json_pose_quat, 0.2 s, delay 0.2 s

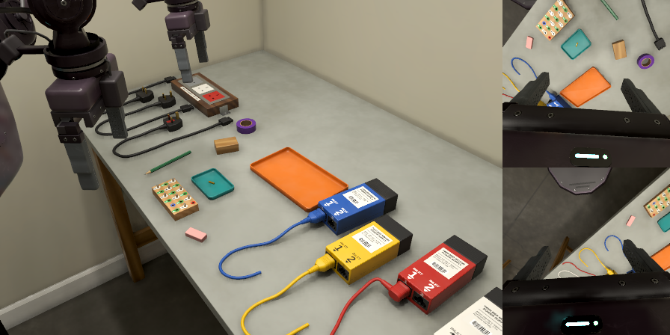R 307 23 337, 0 0 -100, 0 100 0, 110. L 349 437 282, 9 -6 -99, 10 99 -5, 110. Camera 560 -467 672, -9 81 -59, 100 8 -5
{"right": {"position": [0.307, 0.023, 0.337], "rotation": [0.001, 0.000, -1.000, 0.001], "gripper": 0.110}, "left": {"position": [0.349, 0.437, 0.282], "rotation": [0.047, 0.048, 0.997, -0.029], "gripper": 0.110}}

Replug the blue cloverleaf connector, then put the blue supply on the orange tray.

{"right": {"rotation": [0.000, 0.000, -1.000, 0.001]}, "left": {"position": [0.394, 0.463, 0.263], "rotation": [0.126, 0.137, 0.981, -0.052]}}
